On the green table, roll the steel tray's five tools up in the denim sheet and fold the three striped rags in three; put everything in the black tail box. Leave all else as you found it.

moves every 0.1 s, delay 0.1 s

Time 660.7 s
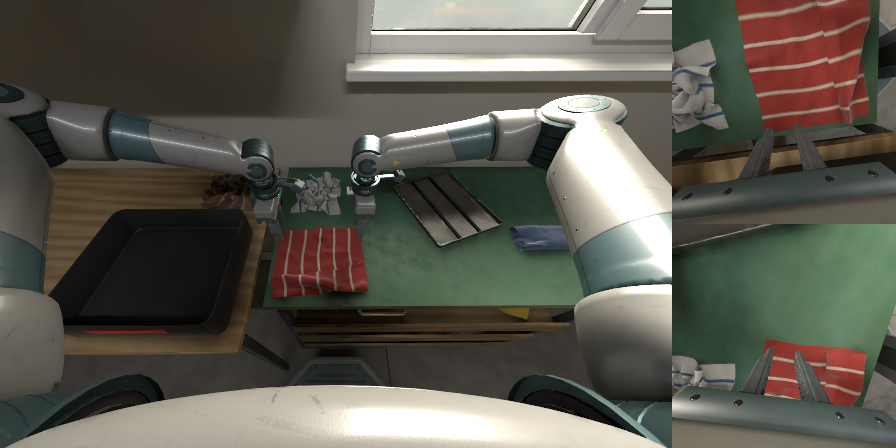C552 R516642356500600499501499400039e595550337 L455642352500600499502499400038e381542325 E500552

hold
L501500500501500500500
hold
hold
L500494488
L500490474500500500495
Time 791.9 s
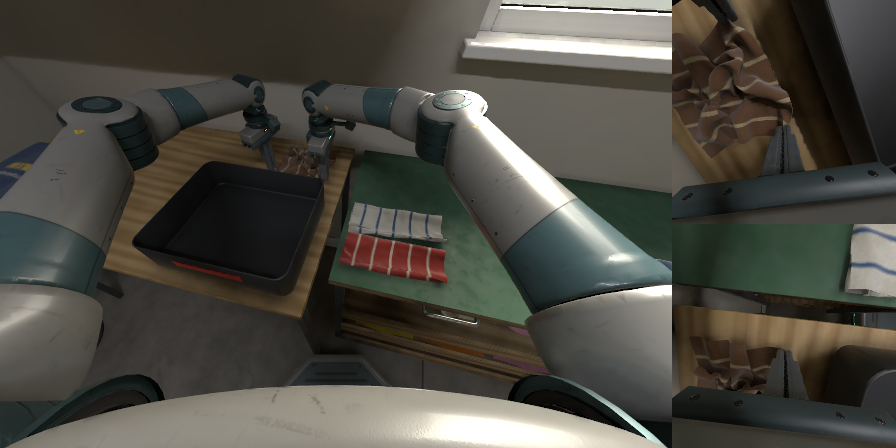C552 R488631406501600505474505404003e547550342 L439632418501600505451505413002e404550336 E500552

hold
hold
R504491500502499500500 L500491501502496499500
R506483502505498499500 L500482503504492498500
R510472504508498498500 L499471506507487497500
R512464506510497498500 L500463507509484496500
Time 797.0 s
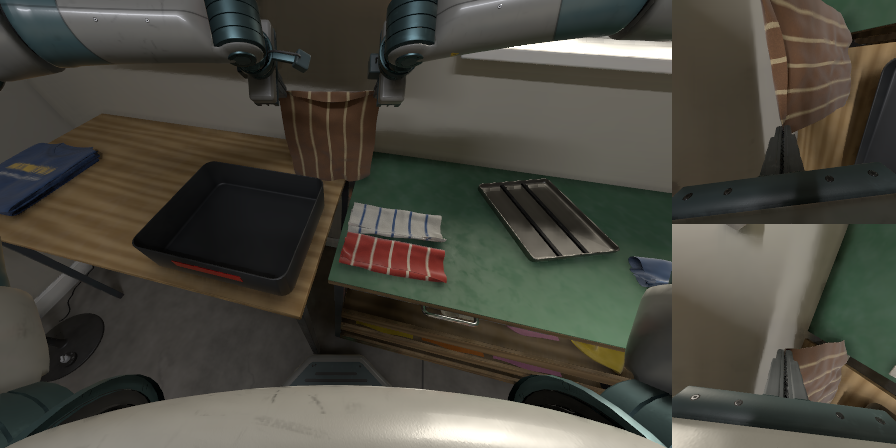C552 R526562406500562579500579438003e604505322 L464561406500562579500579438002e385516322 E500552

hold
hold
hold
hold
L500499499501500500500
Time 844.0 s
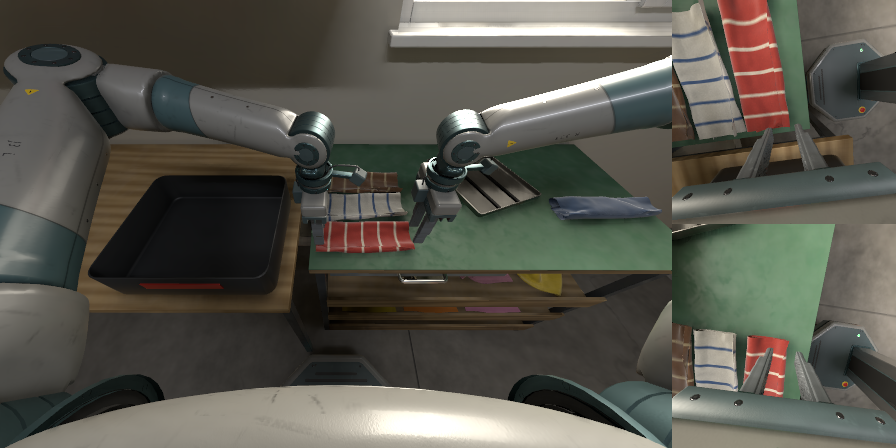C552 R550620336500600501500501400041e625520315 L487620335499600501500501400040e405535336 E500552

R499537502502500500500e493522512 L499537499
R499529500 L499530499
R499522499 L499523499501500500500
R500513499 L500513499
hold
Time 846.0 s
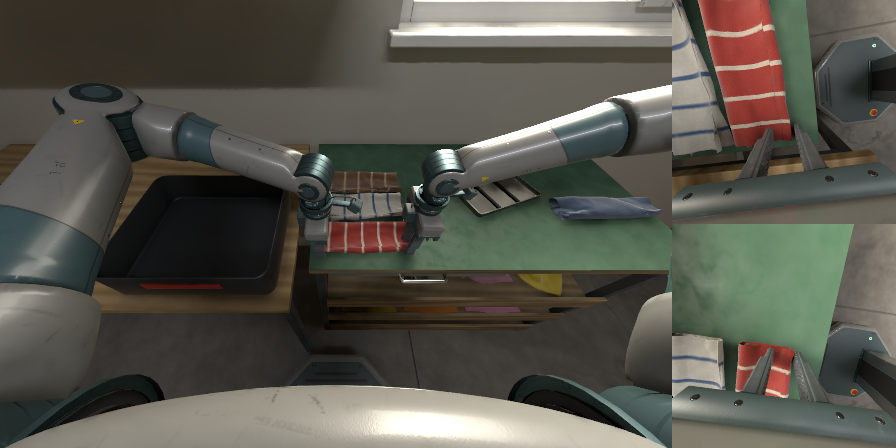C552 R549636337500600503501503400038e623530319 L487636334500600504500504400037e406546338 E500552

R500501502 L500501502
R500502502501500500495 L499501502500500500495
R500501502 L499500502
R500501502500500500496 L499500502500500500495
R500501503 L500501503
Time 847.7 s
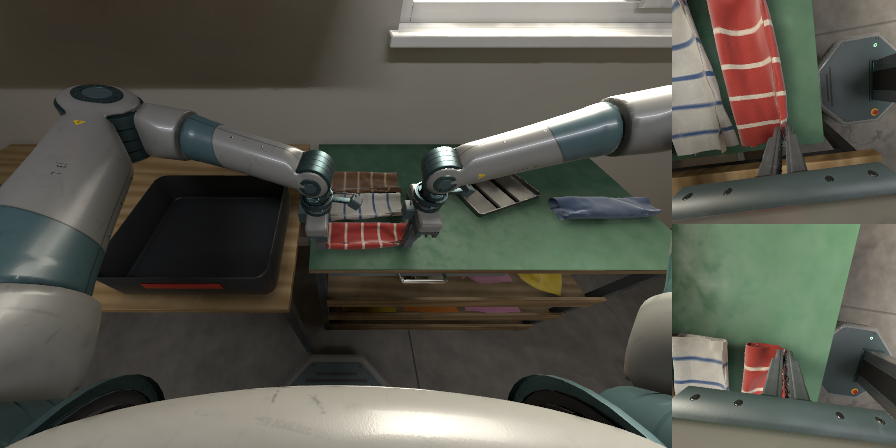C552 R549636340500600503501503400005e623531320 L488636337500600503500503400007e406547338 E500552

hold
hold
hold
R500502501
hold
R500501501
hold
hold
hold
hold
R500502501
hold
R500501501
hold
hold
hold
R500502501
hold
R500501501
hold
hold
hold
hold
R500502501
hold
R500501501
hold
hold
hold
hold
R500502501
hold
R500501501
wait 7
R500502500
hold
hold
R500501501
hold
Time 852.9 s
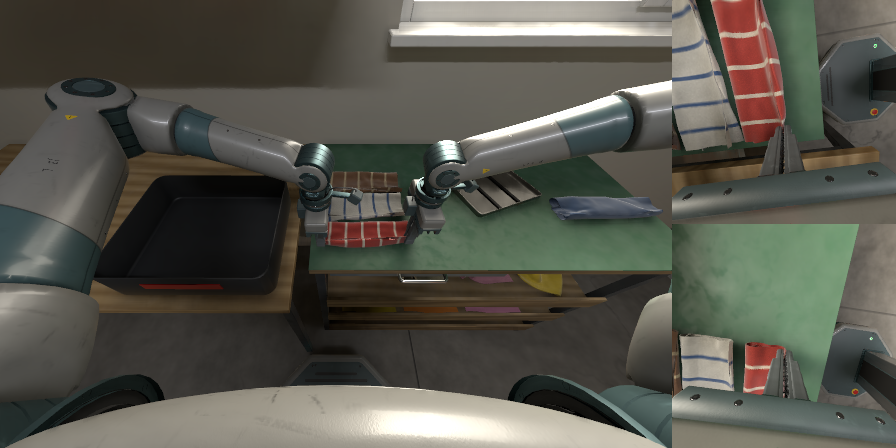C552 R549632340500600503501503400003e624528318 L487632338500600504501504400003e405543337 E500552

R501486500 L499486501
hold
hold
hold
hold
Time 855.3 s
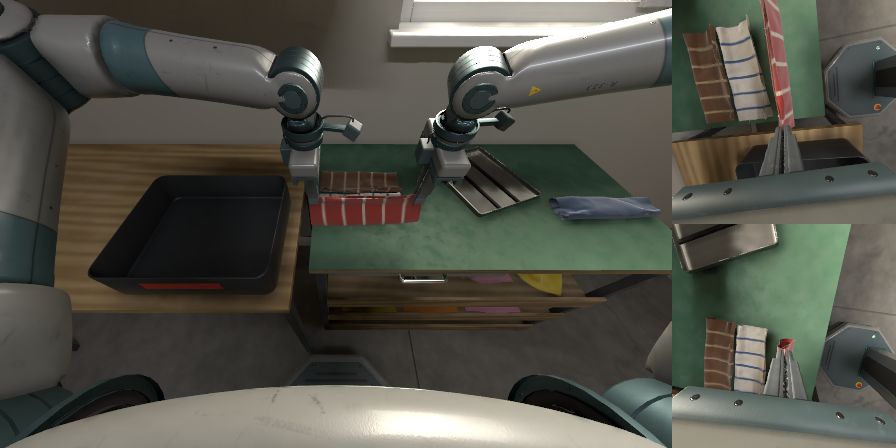C552 R547598346500599512501512401003e624509310 L485598346501599512500512401003e400522332 E500552

hold
hold
hold
hold
hold
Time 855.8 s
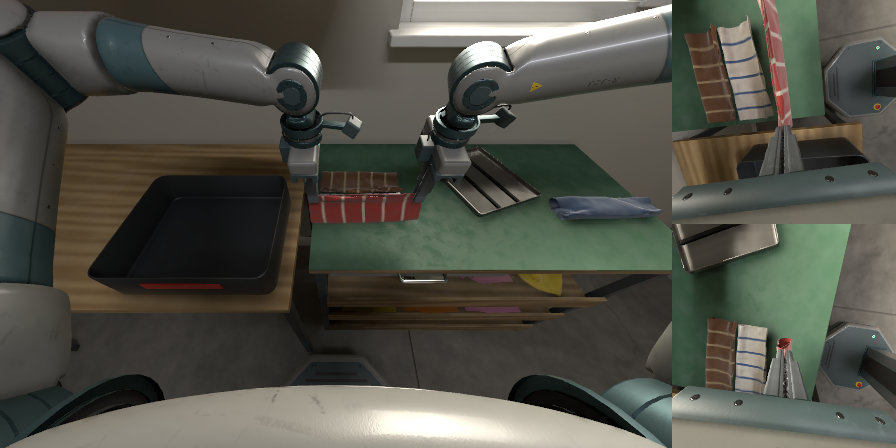C552 R547597346500599512501512401003e624509310 L484597346501599512500512401003e400522331 E500552

hold
hold
hold
hold
hold
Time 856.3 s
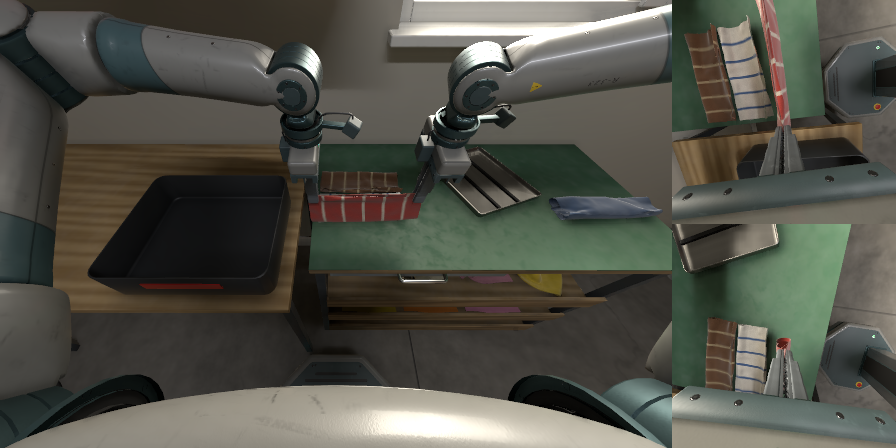C552 R547597346500599512501512401003e624509310 L484597346501599512500512401003e400522331 E500552

hold
hold
hold
hold
hold
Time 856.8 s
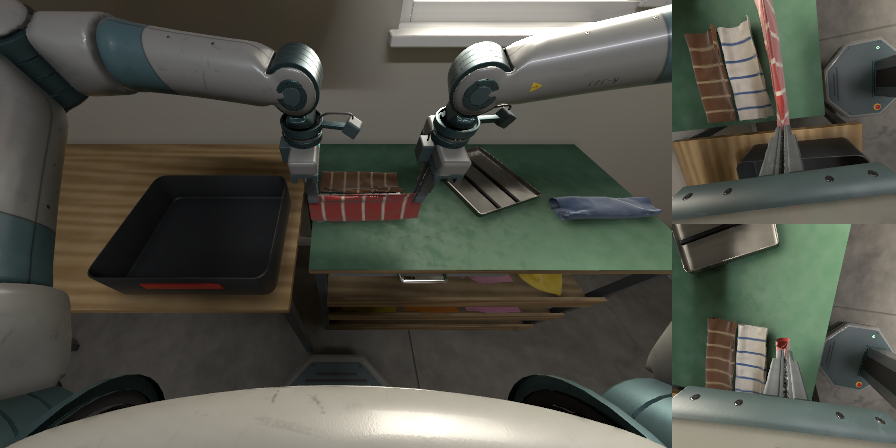C552 R547597346500599512501512401003e624509310 L484597346501599512500512401003e400522331 E500552

hold
hold
hold
hold
hold
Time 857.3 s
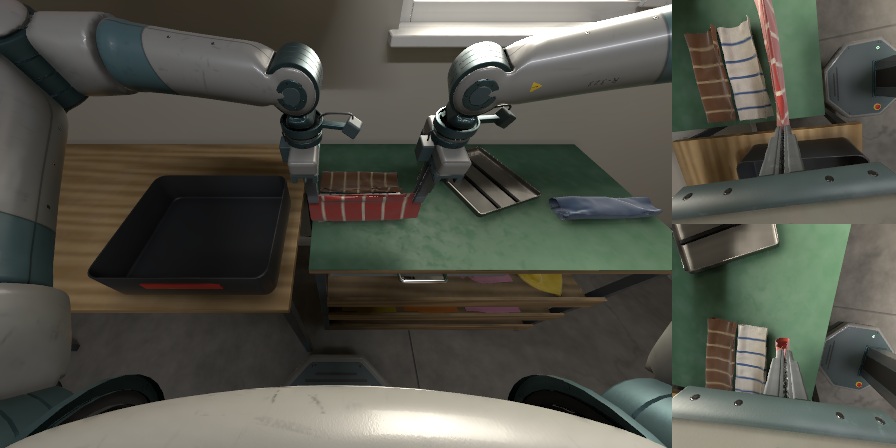C552 R547597346500599512501512401003e624509310 L484597346501599512500512401003e400522331 E500552

R491493500501500500500 L491493501
R482487501 L481487502501500501500e484492491
R468479503 L468479504e472488484
R458475504501500500500 L458475504502500501500
R451476505502500500500e458479519 L451477505
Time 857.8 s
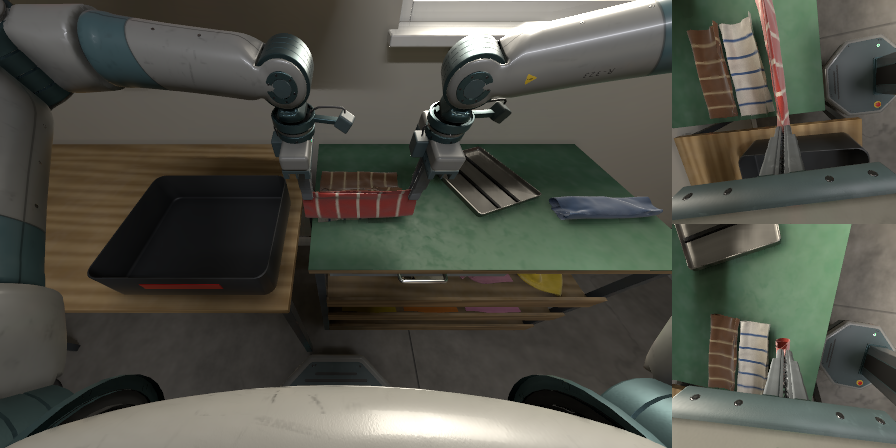C552 R541593347500599513500513401003e617505314 L478593347500599513500513401003e392519327 E500552

R448482505e454481520 L449482505502500500500
R447488505e452485521 L447488505
R446493505e450491522 L446493505
R445496505e449494522 L445496505
R444497505e448497521 L445497505
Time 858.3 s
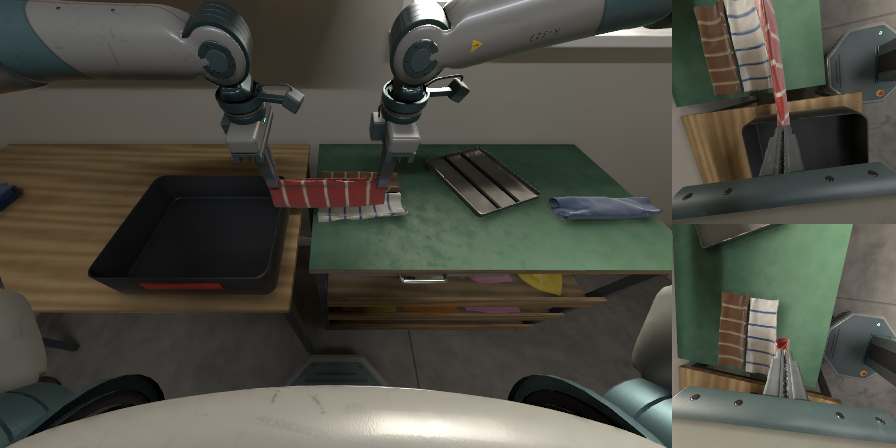C552 R522587349500599514500514401003e602499320 L460587349501599514500514401003e377519318 E500552

R444498505e447498519 L444497505
R444498505e446500517 L443497505
R443498505e446501515 L443498505
R443498505e446502513 L443498505
R444499505e446504511 L444498505
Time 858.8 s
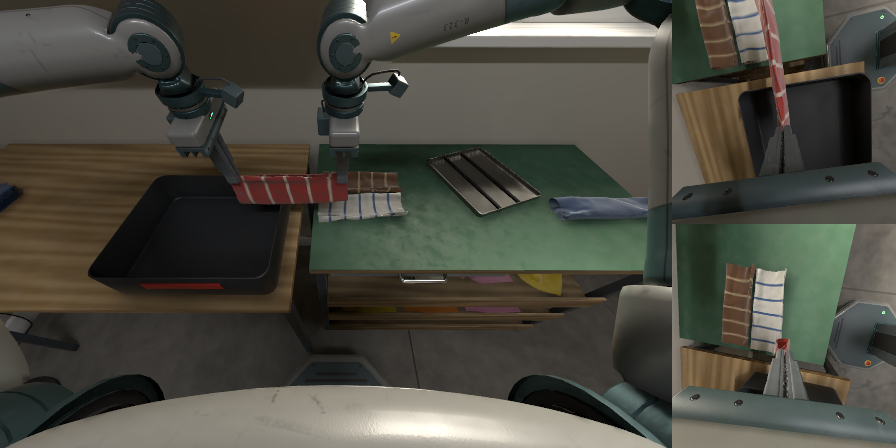C552 R497587352500599514500514401003e575497328 L434587352501599514500514401003e358525301 E500552

R444499505e446506509 L443499505
R441499506e443508507 L440499505
R437500506501500501500e439510505 L437500505
R434502506e435513503 L434502505
R433504506e434516501 L433504505
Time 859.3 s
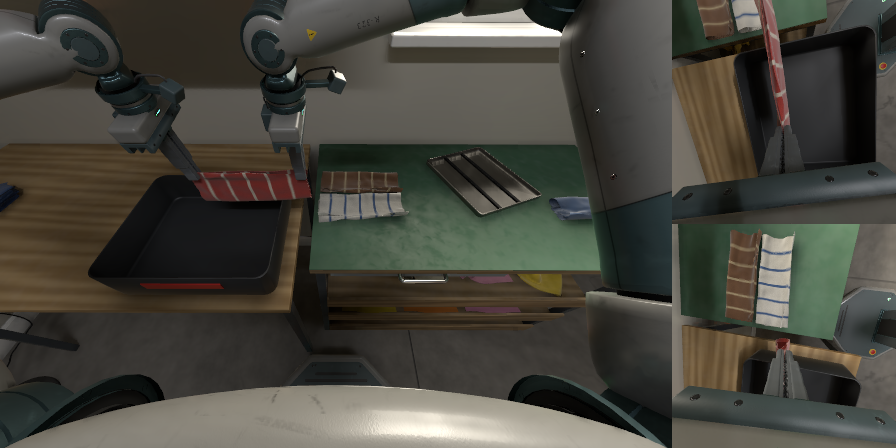C552 R475586354500599514500514401003e556499331 L412587354501599514500514401003e348529289 E500552

R437505506e438518499 L437506505
R444507506e444519497 L444507506
R458509505 L458509505
R472513504 L472512504
R485524504 L484523503
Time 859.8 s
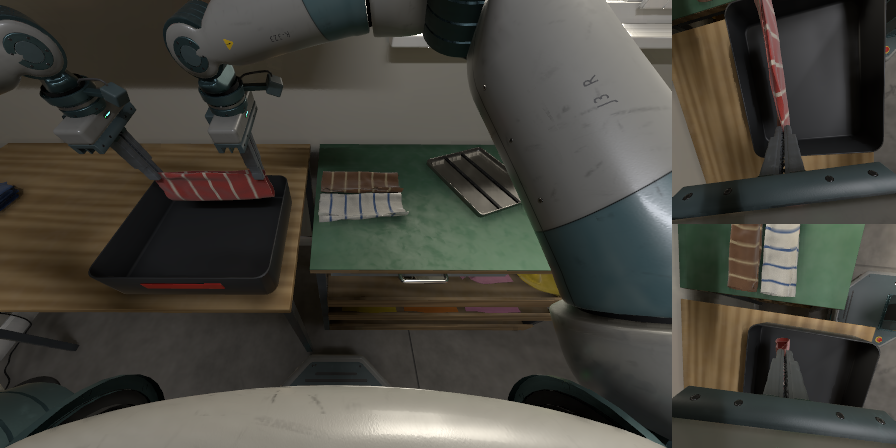C552 R449590357500599514500514401003e530507330 L387590357501599514500514401003e341536276 E500552

R492536503 L491535503
R496545503 L496544502
R498547502 L498547501
R499541501 L499541500
R501532500 L500532500e500506501
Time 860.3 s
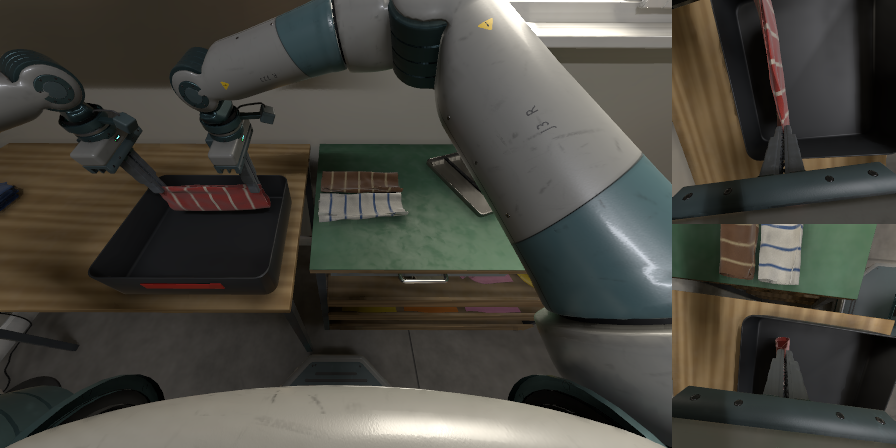C552 R445603358500599514500514401003e526514332 L383604358500599514500514401003e340540275 E500552

R501519499 L501519500e500503501
L501509499
hold
R501500499
hold
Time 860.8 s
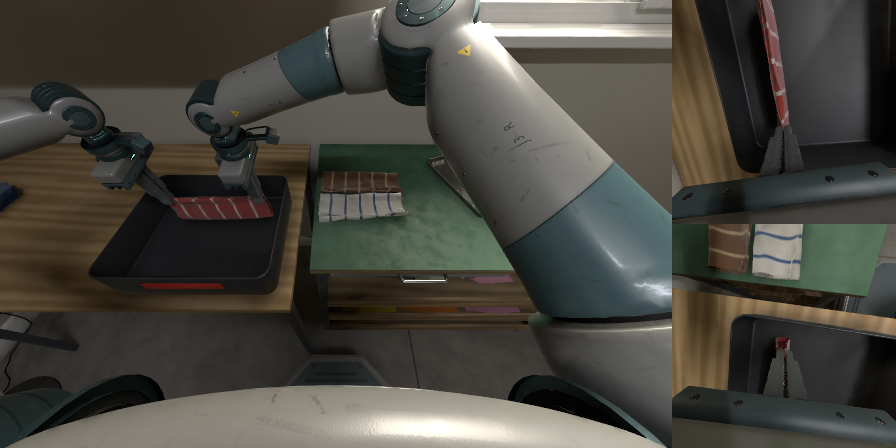C552 R445612359500599514500514401003e526519333 L383613358500599514500514401003e340543275 E500552

hold
hold
hold
R503498499 L503498499
hold
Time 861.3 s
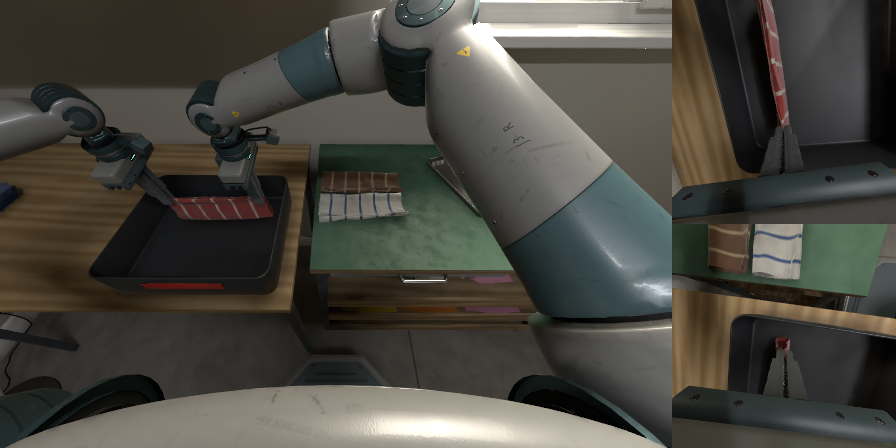C552 R445613359500599514500514401003e526520333 L383613358500599514500514401003e340543275 E500552

hold
hold
L501498499
hold
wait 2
R501504497 L501503498
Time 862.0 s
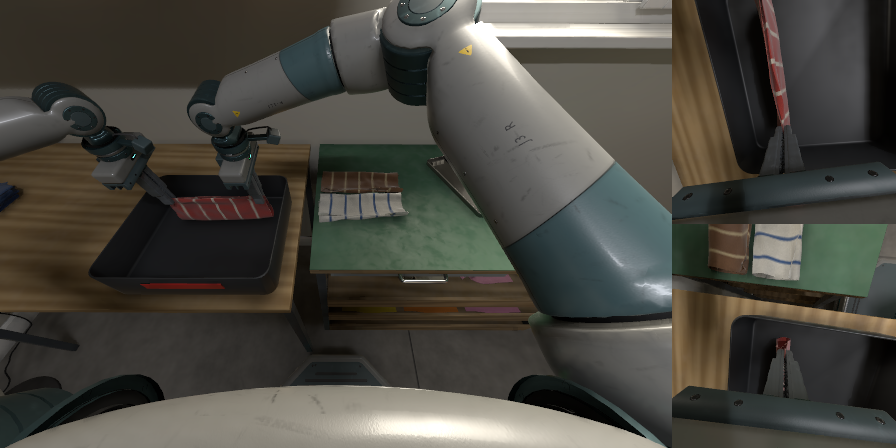C552 R446612359500599514500514401003e526519334 L383613358500599514500514401003e340542275 E500552

R501509495 L501507495
R501513490501500500500 L500512491501499501500
R501515486502500500500 L500513487502499501500
R501513481503500500500 L501512482503500501500
R501510479504500500500 L501509479504500500500
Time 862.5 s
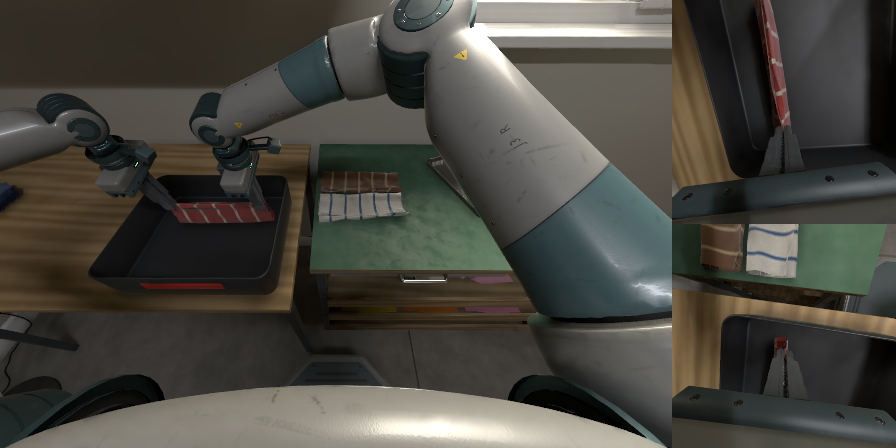C552 R446617355500599516500516401003e525520333 L383617355499599516501516401003e339544272 E500552

R501507476504500500500 L501507477504500500500
R501505475504500500500 L501505476504500500500
R501505475504500500500e490491493 L501505476504500500500
R501506476504500500500e489492493 L501506476505500500500
R502508477505500500500 L501508476505500500500
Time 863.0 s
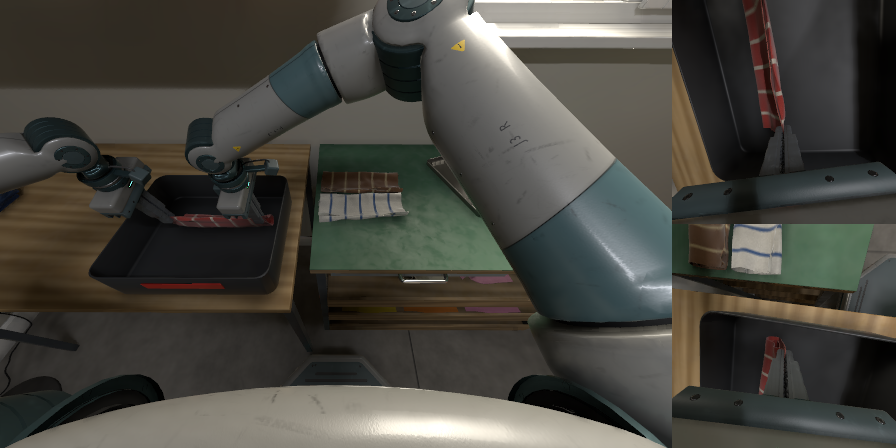C552 R446620347500598521500521402003e523517332 L383620347499598521501521402003e336547264 E500552

R501510478505500500500e490502497 L501510477506500500500
R501513479505500500500e492512501 L501512479505500500500
R501515481505500500500e494522505 L501514481505500500500
R501517483505500500500e496528507 L501516483505500500500
R501517484505500500500e496531507 L501517484505500500500
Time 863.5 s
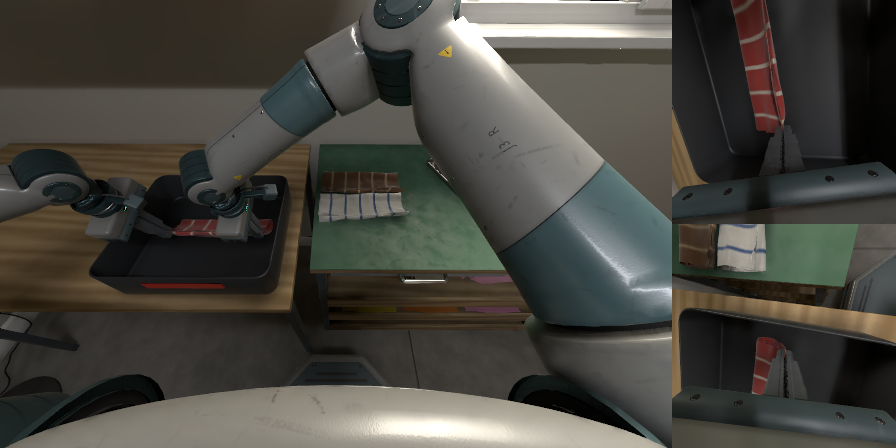C552 R446626338500596529500529404003e520521332 L383626338499596529501529404003e333550251 E500552

R501517486505500500500e496529506 L501516486504500500500
R501515488504500500500e495525504 L501515488504500500500
R501512491503500500500e494519502 L500512491503500500500
R501509493503500500500e494512500 L501509493
R501506496e495505499 L501505496
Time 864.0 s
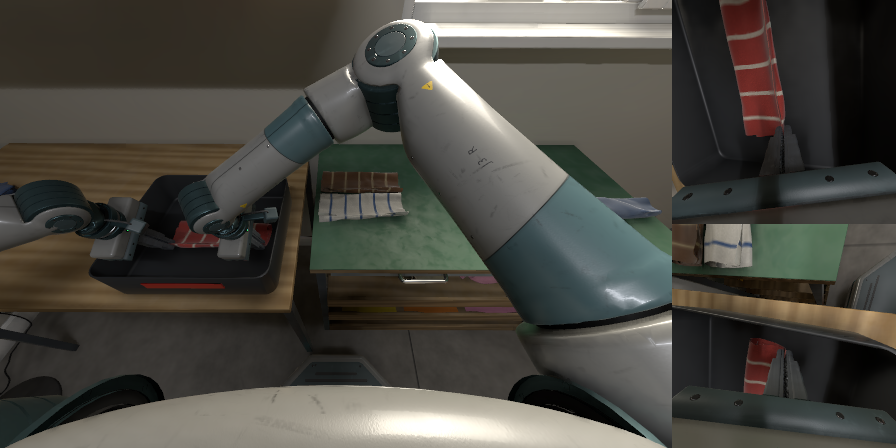C552 R446632334500594533500533406003e519529333 L383632334499594533501533406003e333551246 E500552

Re496503499 L501502497501500500500
hold
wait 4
L500499500
hold
hold
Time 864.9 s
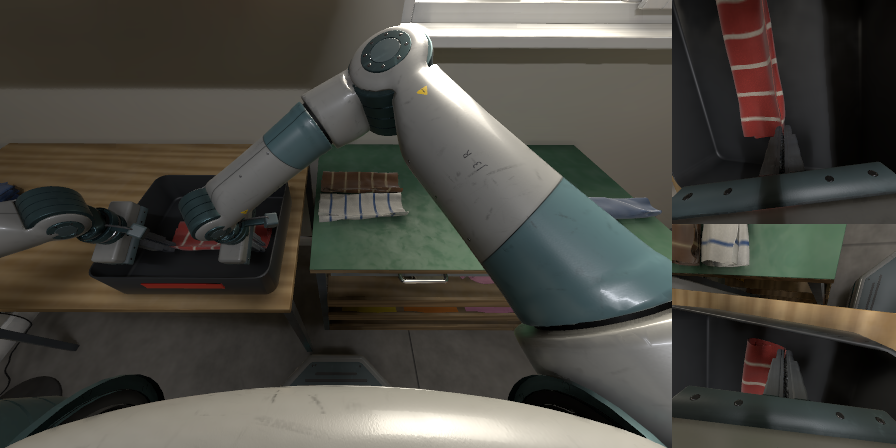C552 R446633333500594534500534406003e518530333 L383633333499594534501534406003e333552245 E500552

hold
R501498497e500505501 L500499497
R501498495e501509502 L501499495
R501499493e502512503 L501499493
R501499493e501515503 L501498493
L501498495500501500500
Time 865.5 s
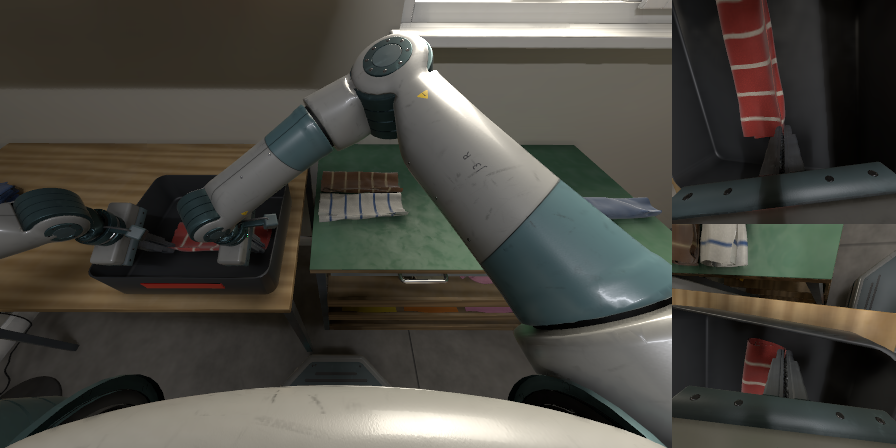C552 R446633332500594534500534406003e518532334 L383633332499594534501534406003e333552244 E500552

hold
hold
hold
R501498498499500500510 L501498498500500500510
R501497496499500500519 L501497496500500500519
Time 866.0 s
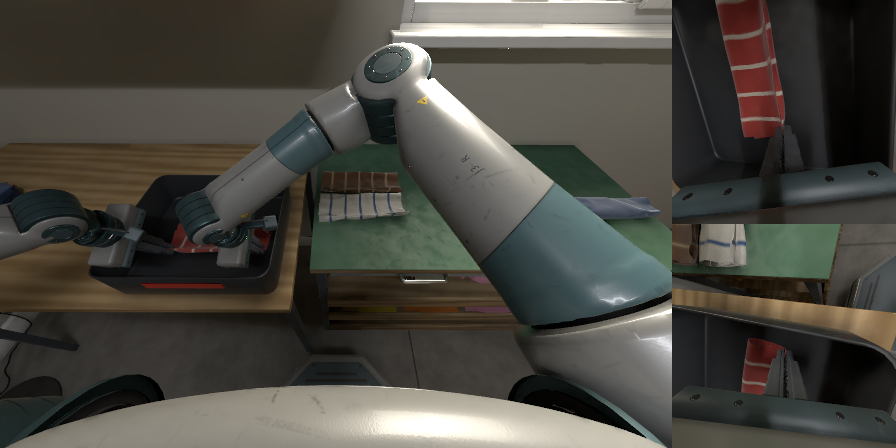C552 R446633331500594534500534406003e519534335 L383633331500594534500534406003e333552243 E500552

R501496495 L501496495
R501496495499499500500 L501496495499499499500
R501497496
R501498498499500500500
L501498498500500500500
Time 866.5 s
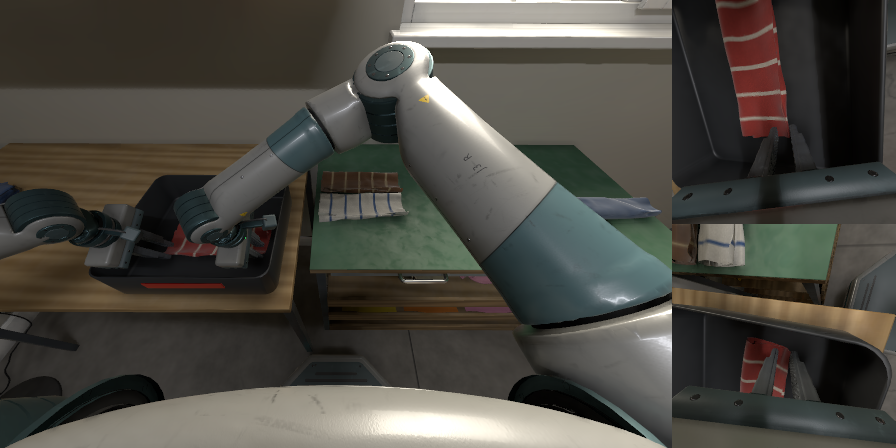C552 R446632330500594533501533406022e519534335 L383632330500594533501533406022e332552241 E500552

R501499499
hold
hold
R501495490495500500506 L501495491495500501506
R501489482490500500513 L501489483490500501513
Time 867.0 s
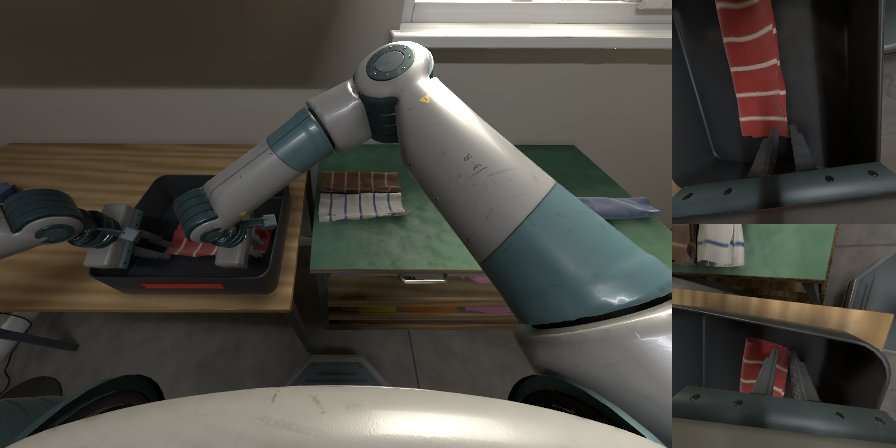C552 R446632330500595532501532405022e519534335 L383632329500594533501533406025e332552241 E500552

R501474478486500500500 L501474479485500501500
R501460480484500500504 L501460480483500500504
R503449487486500500500 L504449487486501500500
R507446495490500500500 L508445495489501500500
R512449503493500500500 L512448503
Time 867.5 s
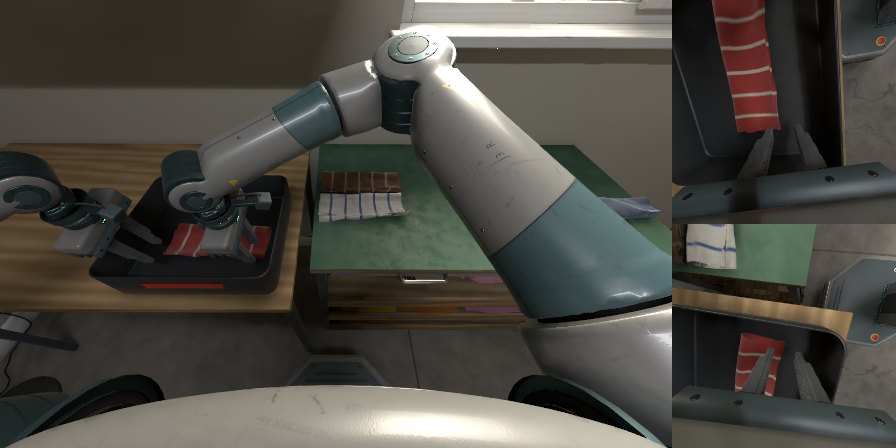C552 R447617323500599513501513401039e526529336 L384617323500599514500514401039e333549246 E500552

R515455509496500500503 L515454509495500500503
R515465511497500500500 L516464511
R513473511 L514473510e506487526
R509484507 L510483507
R506491503
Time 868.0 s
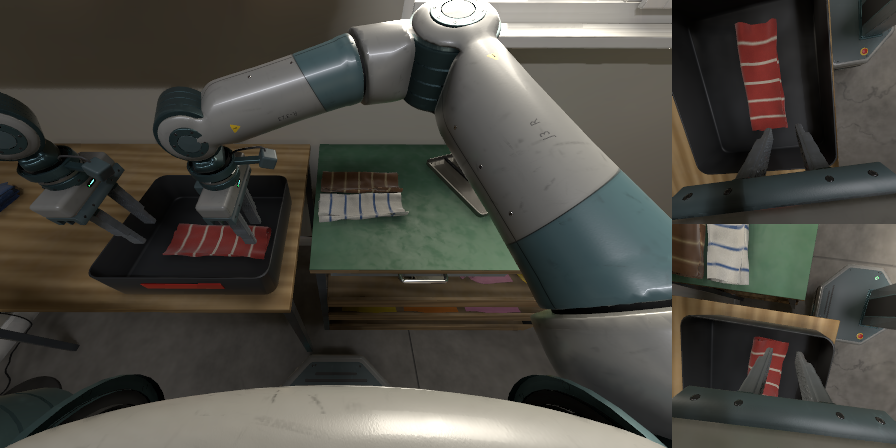C552 R451604327500600509501509400042e533523337 L389604326500600509500509400042e334546255 E500552

hold
hold
R501499499
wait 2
R512498503 L512498502499500501500
R525497507 L525497506
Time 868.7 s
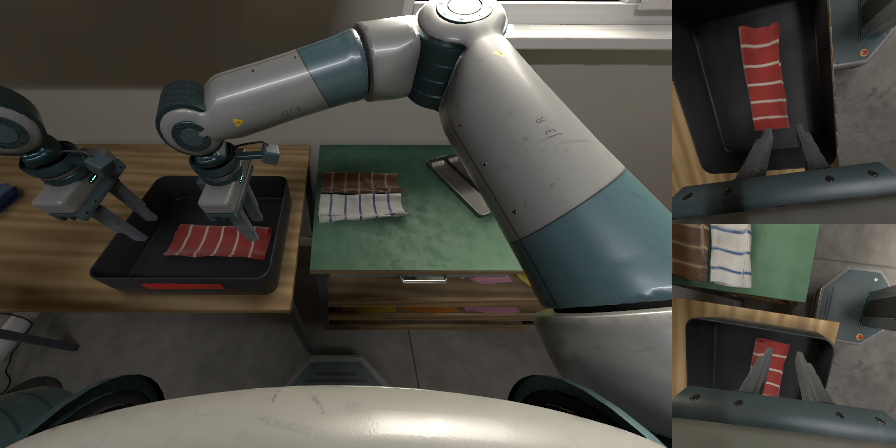C552 R452603327500600509501509400042e535522337 L390603327500600509501509400042e334545257 E500552

R542497513 L542496511
R555497517499500500500 L555496515499500500503e518484553
R562497520 L562497518
R565497521 L564497519
R565497521499500500500e564502500 L564498519499500500500
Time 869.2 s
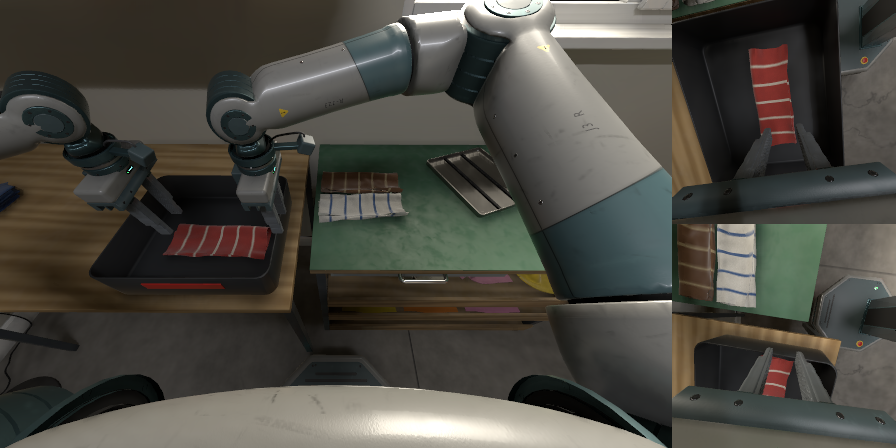C552 R470601334500600508501508400042e557522340 L408601333499600508501508400045e342538279 E500552

R564498521e564503497 L564499519
R564499522e564504494 L565499520
R565500523499500499500e563505491 L566499521499500500503
R567501523e563507488 L568501522
R568502524e563509485 L569502522
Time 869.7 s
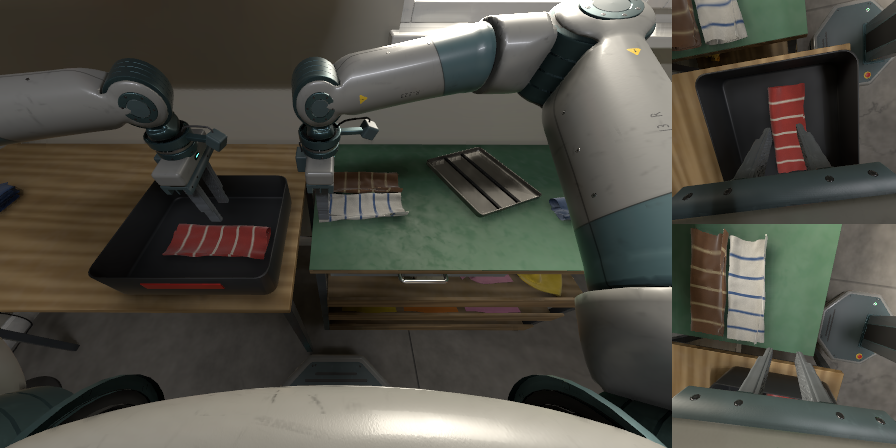C552 R493601342499600507501507400042e578522338 L431601341499600506501506400048e355533300 E500552

R569504525499500500500e562511482 L570504523
R568505525e558512480 L569505524500500499503
R566507525e554513479 L566507524
R563509524 L563510523
R557512523499501499500 L557512521500500499500
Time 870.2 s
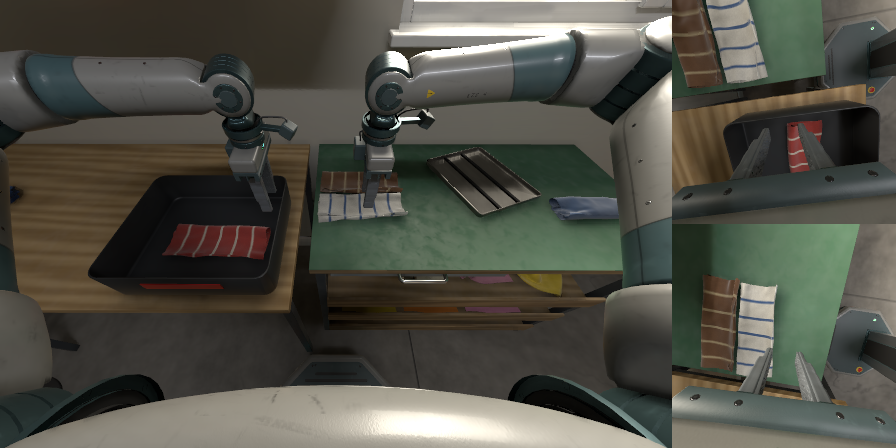C552 R523603354499600506501506400042e607527329 L461604352499600505501505400051e383531325 E500552

R551516522499501499497 L552516519500500499503
R545526521 L545527518
R539537520499500499500 L540538516500500500500e542523521
R533546517 L533546514e535527517
R526547514 L526548512499501500500e531528514
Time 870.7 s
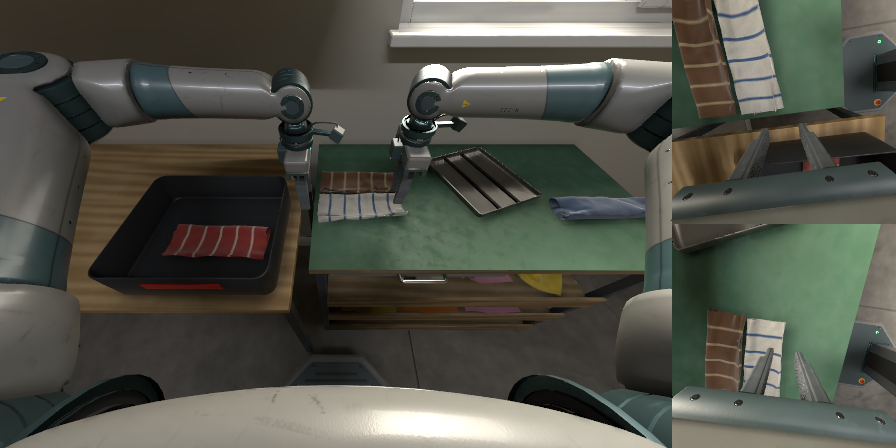C552 R542613363500600504500504400039e619536324 L481614360499600504501504400054e401538335 E500552

R519541510500500500500 L518542509
R512532507 L512533505500500499503
R507520504 L507520502
hold
hold
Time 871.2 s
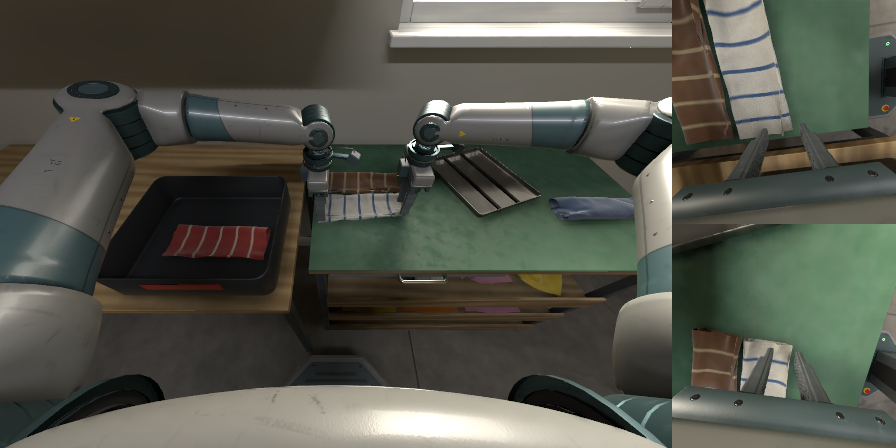C552 R549628367500600503500503400039e621543323 L487629363499600503500503400057e407546338 E500552

hold
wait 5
R498499499 L498499499
R497499499
hold
hold
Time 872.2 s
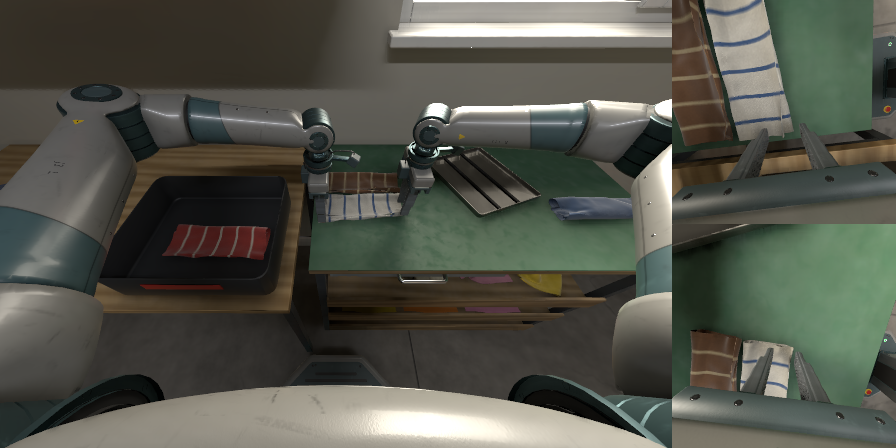C552 R549629367500600504500504400039e621544323 L487630363500600503501503400057e407546338 E500552

hold
hold
R499503499 L500503500
R499508499 L500508500500500500497
R499512499 L499512500
R500514499 L499513500
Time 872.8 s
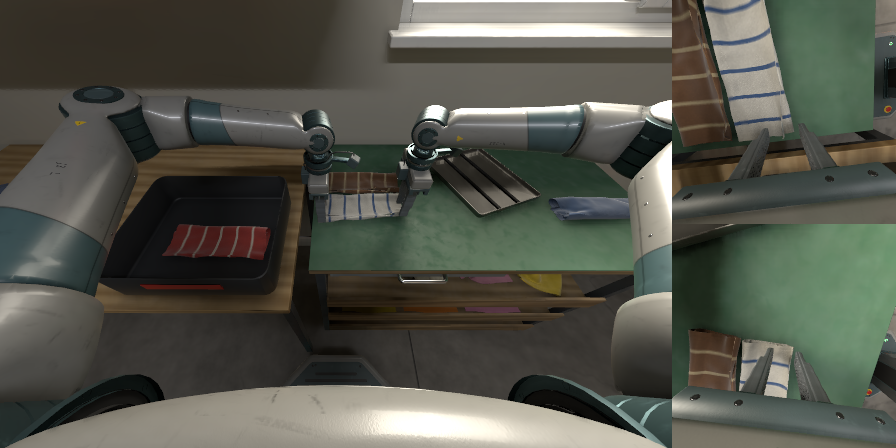C552 R549631368500600504500504400039e621545323 L487631364499600503501503400054e407547338 E500552

R500514499 L499513500
R500513499 L500512500
R499509499
L500504499
hold
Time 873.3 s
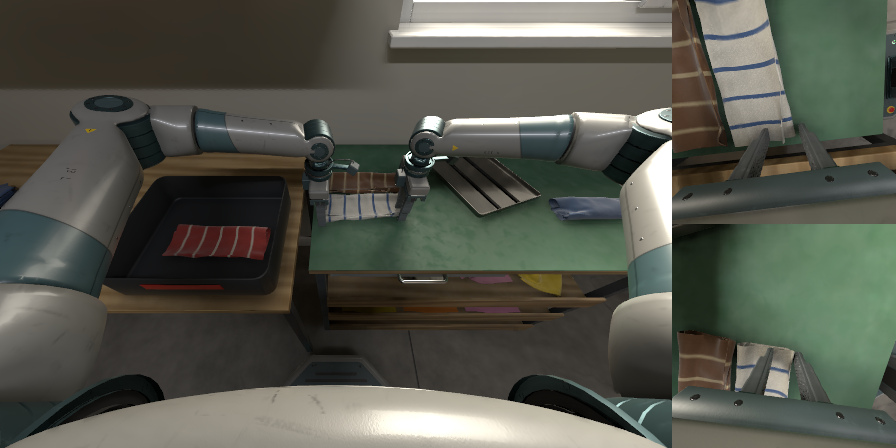C552 R549636367500600503500503400039e620548324 L487636364499600503501503400054e408551338 E500552

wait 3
R500500499 L499500499
R500502499500500500496 L499501500501500500495
R500502500
R500502501500500500493 L499500501500500500493
R499501501 L499500502
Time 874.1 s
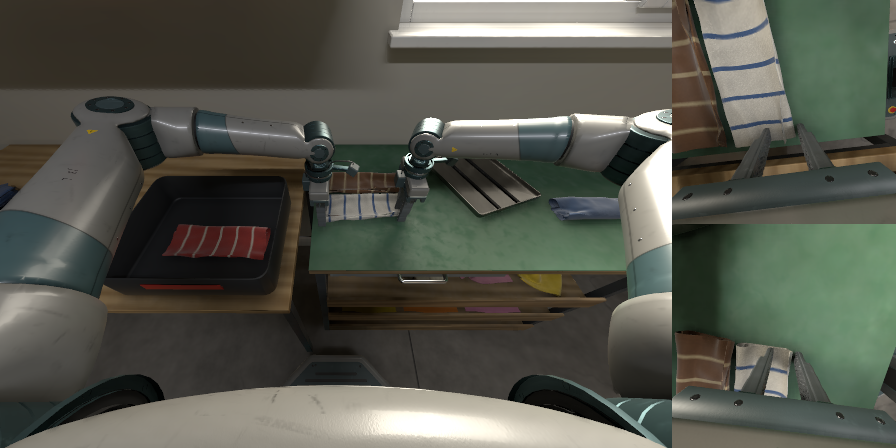C552 R549637368500600503500503400039e620549324 L487637364499600504501504400043e408551338 E500552

R499501501500500500489 L500500503500500500494
R499501501 L500501503
R500501501500500500497 L500501503500501500494
L499501503
R500501501500500500496 L499501503500500500494
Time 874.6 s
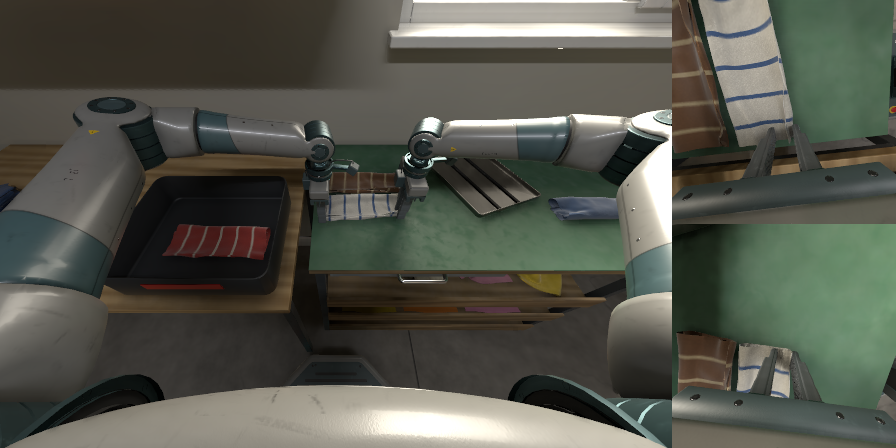C552 R549637369500600504500504400025e620549324 L487637365499600503501503400031e408551338 E500552

R500502502 L500501504
R499502501500500500497 L500501504500500500494
R499502502 L500501504
R500502502500500500495 L499501504500500500494
R500501502 L499501504
